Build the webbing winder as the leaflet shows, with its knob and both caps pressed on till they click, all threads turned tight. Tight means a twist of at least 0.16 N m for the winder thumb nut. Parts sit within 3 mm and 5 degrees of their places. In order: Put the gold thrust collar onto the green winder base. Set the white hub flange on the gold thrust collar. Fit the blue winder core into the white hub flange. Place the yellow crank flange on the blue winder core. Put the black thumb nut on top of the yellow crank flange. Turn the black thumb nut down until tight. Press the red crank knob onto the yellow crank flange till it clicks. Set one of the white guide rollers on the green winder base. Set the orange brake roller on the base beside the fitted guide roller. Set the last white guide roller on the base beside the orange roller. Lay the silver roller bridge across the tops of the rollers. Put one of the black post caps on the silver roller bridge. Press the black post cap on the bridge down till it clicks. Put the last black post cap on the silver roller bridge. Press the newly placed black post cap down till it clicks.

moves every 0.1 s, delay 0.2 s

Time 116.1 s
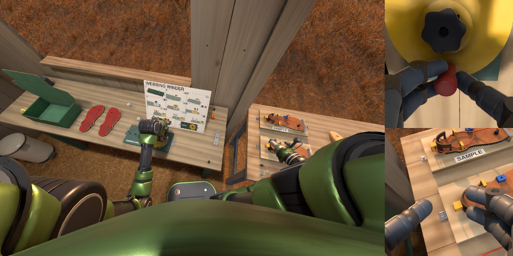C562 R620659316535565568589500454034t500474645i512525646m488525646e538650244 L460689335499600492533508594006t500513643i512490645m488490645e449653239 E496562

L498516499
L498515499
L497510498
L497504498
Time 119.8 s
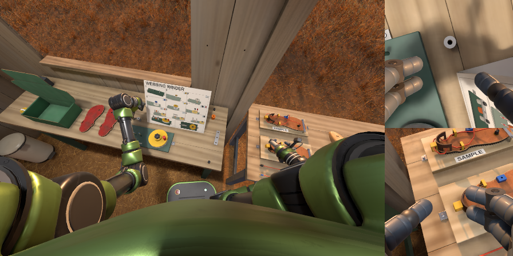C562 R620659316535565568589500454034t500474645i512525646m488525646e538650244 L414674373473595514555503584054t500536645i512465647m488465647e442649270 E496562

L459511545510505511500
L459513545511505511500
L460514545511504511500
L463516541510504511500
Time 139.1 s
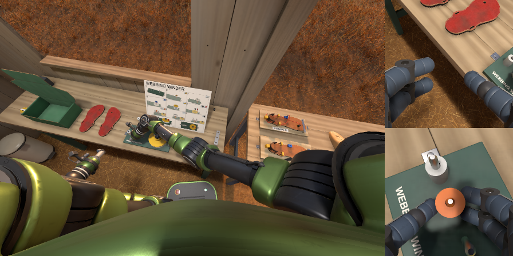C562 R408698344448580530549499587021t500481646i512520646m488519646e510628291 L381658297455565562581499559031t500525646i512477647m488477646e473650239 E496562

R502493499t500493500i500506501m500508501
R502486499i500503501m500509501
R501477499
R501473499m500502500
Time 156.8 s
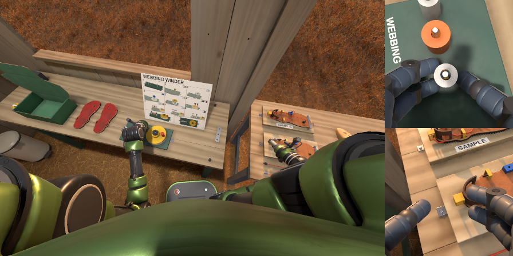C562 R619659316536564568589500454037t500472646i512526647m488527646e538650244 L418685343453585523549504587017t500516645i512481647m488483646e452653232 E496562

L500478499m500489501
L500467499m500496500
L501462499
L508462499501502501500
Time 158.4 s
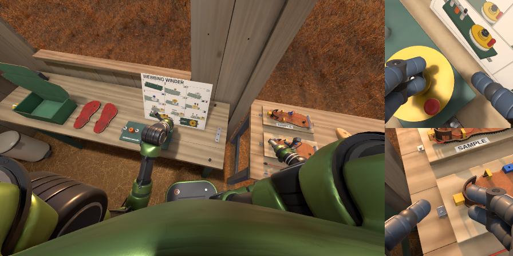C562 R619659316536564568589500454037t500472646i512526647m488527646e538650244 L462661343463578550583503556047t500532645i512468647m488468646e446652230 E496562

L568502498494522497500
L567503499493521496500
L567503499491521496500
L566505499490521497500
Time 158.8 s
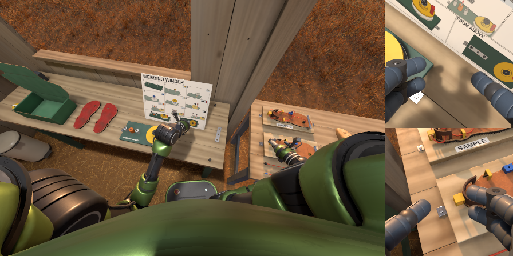C562 R619659316536564568589500454037t500472646i512526647m488527646e538650244 L486662343479581554594503533047t500532645i512468647m488468646e447653237 E496562

L565506499488521497500
L562507500487520498500
L560507500486519499500
L559509500485518500500
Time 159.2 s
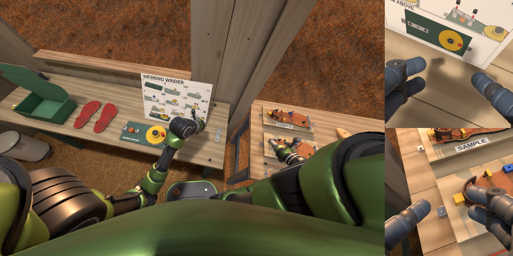C562 R619659316536564568589500454037t500472646i512526647m488527646e538650244 L510664343494588548600502509047t500532645i512468647m488468646e454653249 E496562

L557511499485517500500
L552513499485516501500
L546515499487515501500
L536518500489512502500
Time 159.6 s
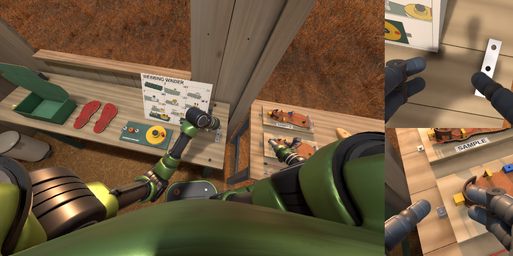C562 R619659316536564568589500454037t500472646i512526647m488527646e538650244 L531667343503595532599501487047t500532645i512468647m488468646e465649263 E496562

L525519499492508501500
L514514499
L505507499498502500500
hold
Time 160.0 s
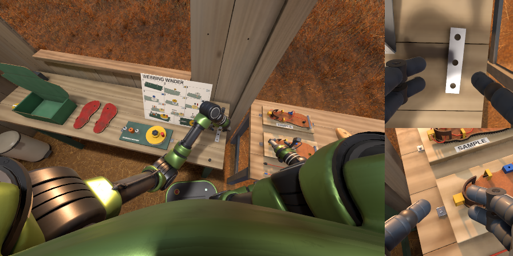C562 R619659316536564568589500454037t500472646i512526647m488527646e537650243 L545674343505598518596501472047t500532645i512468647m488468646e474645273 E496562

hold
R499499499 L499499499
hold
hold
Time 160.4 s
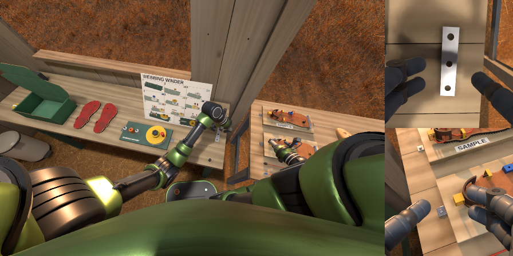C562 R619659316536564568589500454037t500472646i512526647m488527646e537650244 L546676343505599516595500470047t500532645i512468647m488468646e475644274 E496562

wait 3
L499504499497499501500t500495500i500506499m500505500
L499510500494498501500
L499517500492498502500
L500521500491498502500t500495500i500505500m500505500
L500523500492498503500t500495500m500505500
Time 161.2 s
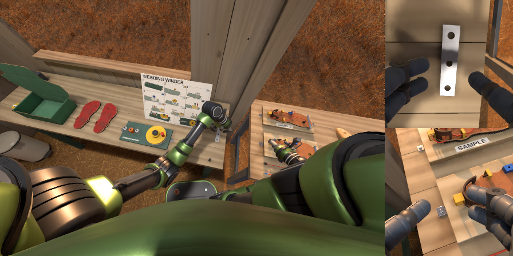C562 R619659316536564568589500454037t500472646i512526647m488527646e537650244 L546678343504599512596500472039t500528645i512473646m488472646e475644275 E496562

L500522500493498502500t500495500i500504500
L499518499495499501500t500495500i500504500m500505500
L499512499497499500500t500495500i500504500m500505500
L499506499t500495500i500504500
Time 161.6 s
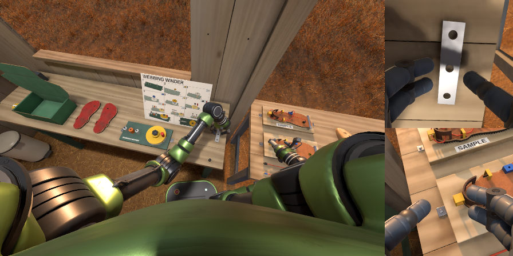C562 R619659316536564568589500454037t500472646i512526647m488527646e537650243 L546686343501600502596500474029t500523645i512477646m488477646e477642278 E496562

L499503499t500495500i500504500m500504500
L500500500500500500500t500495500i500504500m500504500
Lt500495500i500504500m500504500
Lt500495500i500504500m500505500
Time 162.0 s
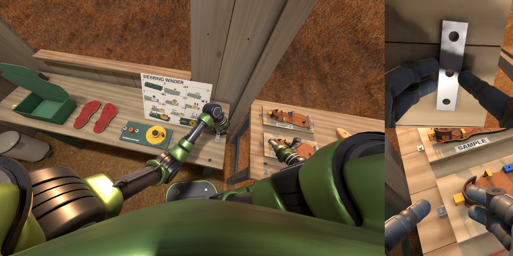C562 R619659316536564568589500454037t500472646i512526647m488527646e537650244 L546688343501600500597499474019t500517645i512481646m488481646e477642278 E496562

Lt500495500i500504500m500505500
Lt500495500i500504500m500505500
Lt500495500i500504500m500505500
Lt500500499i500504500m500501500
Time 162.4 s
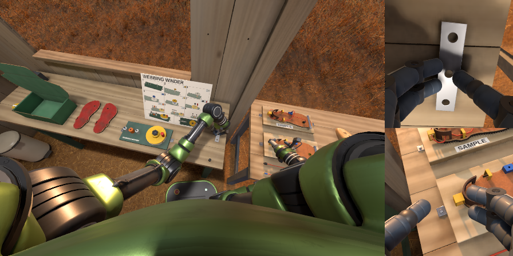C562 R619659316536564568589500454037t500472646i512526647m488527646e537650244 L546688343501600500597500474009t500512645i512486646m488486646e477641279 E496562

Lt500496498i500503499m500503499
L499500499t500489494i500508496m500508496
L499499499t500482491i500512494m500513494
L499497499t500481491i500513494m500514494
L499496499
L499496499
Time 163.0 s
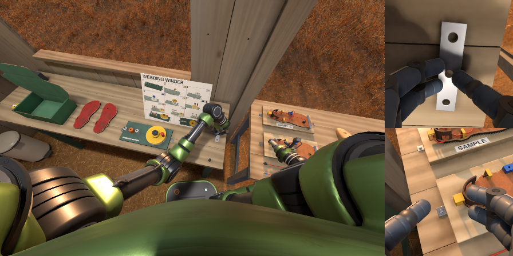C562 R619659316536564568589500454037t500472646i512526647m488527646e537650244 L546688343500600500597500474008t500512645i512487647m488487647e477641279 E496562

hold
hold
hold
L499489499
L498479499
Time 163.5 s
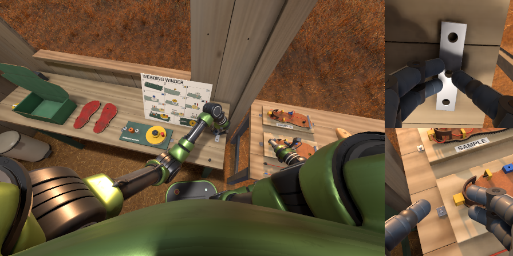C562 R619659316536564568589500454037t500472646i512526647m488527646e537650244 L546687343500600500597500474008t500511645i512487647m488487647e477641279 E496562

L492469498500498500500
L483466496500495500500
L468467494500489500500
L454469492500485500500
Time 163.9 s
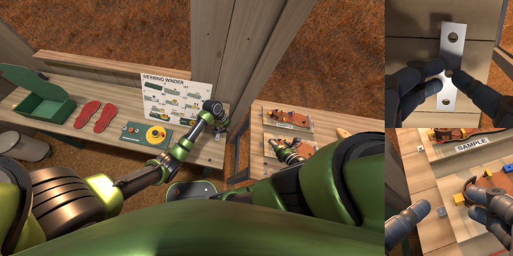C562 R619659316536564568589500454037t500472646i512526647m488527646e537650243 L545680343501600500597500475008t500511645i512487647m488487647e477641279 E496562

L443474491500482500500
L438477490500480500500
L435481491500479501500
L434483492499478501500
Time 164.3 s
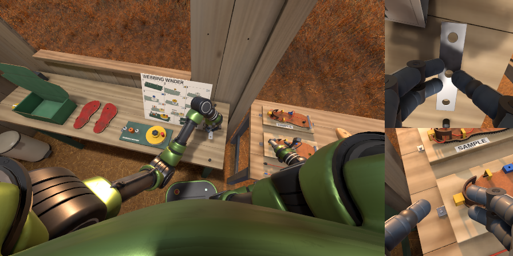C562 R619659316536564568589500454037t500472646i512526647m488527646e537650244 L530670340501600501600499493008t500511645i512487647m488487647e470645274 E496562

L433486494499478501500
L433488495499477500500
L432489496500477500500
L432490497500477501500
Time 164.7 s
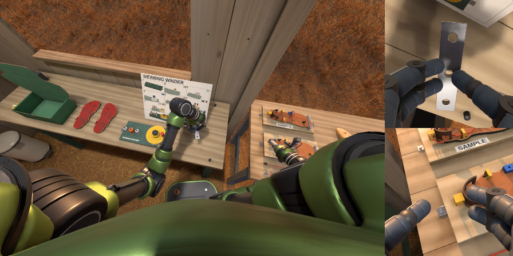C562 R619659316536564568589500454037t500472646i512526647m488527646e538650244 L507664338501600500598499519008t500511645i512487647m488487647e460650266 E496562

L432491498500478501500
L432493500500478501500
L432494501500478501500
L432496502500477501500
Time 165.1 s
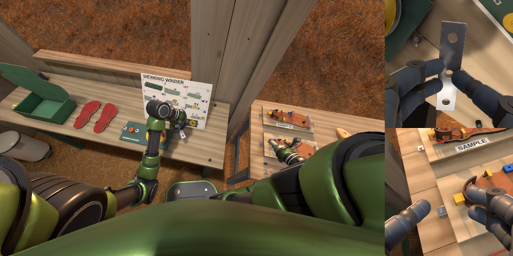C562 R619659316536564568589500454037t500472646i512526647m488527646e538650244 L484661337501600500590499544008t500511645i512487647m488487647e454652258 E496562

L432497503500477501500
L432497504500477501500
L432498506500478501500
L432500507500478501500
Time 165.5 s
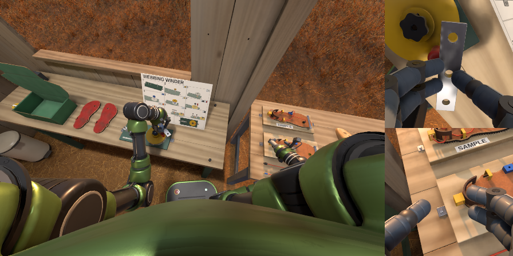C562 R619659316536564568589500454037t500472646i512526647m488527646e538650244 L461660337501600501574499567008t500511645i512487647m488487647e450652254 E496562

L432502509500478501500
L432504510500477501500
L432506511500477501500
L434509511500478501500
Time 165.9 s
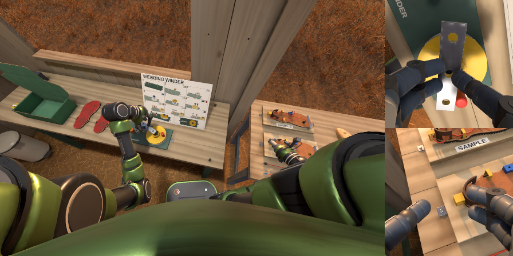C562 R619659316536564568589500454037t500472646i512526647m488527646e538650244 L438660339501600500554499584008t500511645i512487647m488487647e447652255 E496562

L439513511500480501500
L446518511500482501500
L460521509501486501500
L473523506501491501500
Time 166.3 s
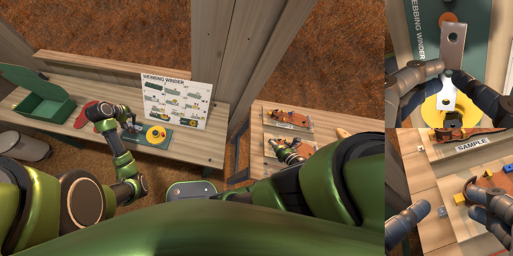C562 R619658316536564568589500454037t500472646i512526647m488527646e538650244 L416663343501600500531500595008t500511645i512487647m488487647e443651259 E496562

L486516503
hold
L499502500
hold
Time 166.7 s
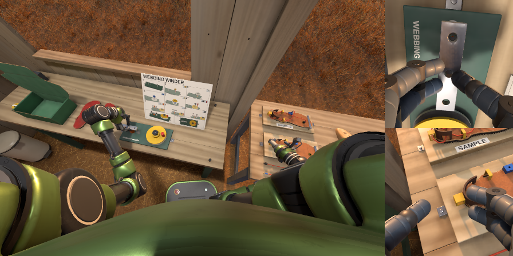C562 R619658316536564568589500454037t500472646i512526647m488527646e538650244 L407670345500600501521499598008t500511645i512487647m488487647e441651259 E496562

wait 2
L500499499
L500500499500499500500
L501503500499499500500
L502506500
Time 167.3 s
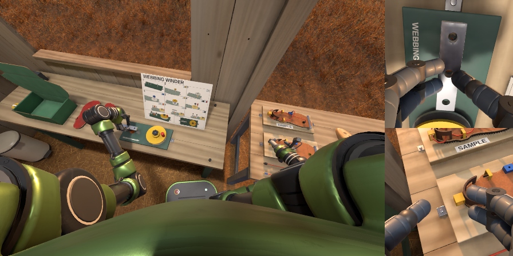C562 R619658316536564568589500454037t500472646i512526647m488527646e538650244 L406670345500600501521499598008t500511645i512487647m488487647e441651259 E496562

L502508500499500500500
L501509499
L500510499
L500510499
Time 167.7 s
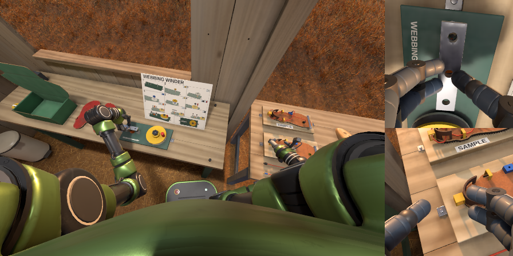C562 R619658316536564568589500454037t500472646i512526647m488527646e538650244 L407673345500600500520500598008t500511645i512487647m488487647e441651259 E496562

L500510499
L500508499
hold
hold
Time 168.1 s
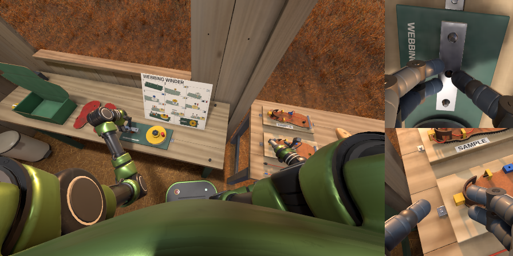C562 R619658316536564568589500454037t500472646i512526647m488527646e538650244 L407676345500600500520500598008t500511645i512487647m488487647e442652258 E496562

hold
L500501499t500485493i500511495m500512495
Lt500499497i500500498m500500498
Lt500515500i500487500m500487500
Lt500521500i500482500m500482500
L500499499t500521502i500482501m500480501
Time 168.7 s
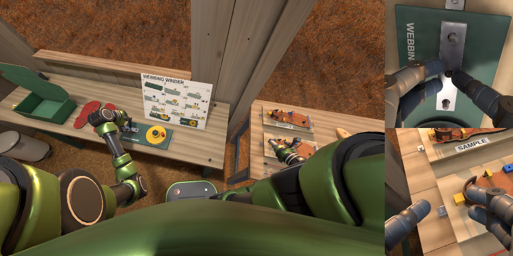C562 R619659316536564568589500454037t500472646i512526647m488527646e538650244 L407677345500600500520500598008t500512645i512487646m488487646e442652257 E496562

L500496499t500511500i500490500m500489500
L501487499t500504500m500496500
L502479499500501500500
L510473496500504500500m500501500
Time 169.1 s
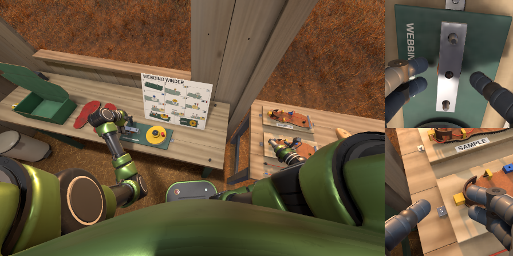C562 R619658316536564568589500454037t500472646i512526647m488527646e538650244 L407677345500600500520500598046t500532645i512470646m488469647e442652257 E496562

L519473492500508501500
L532477487500514501500
L542482483500518501500
L549486481501521501500
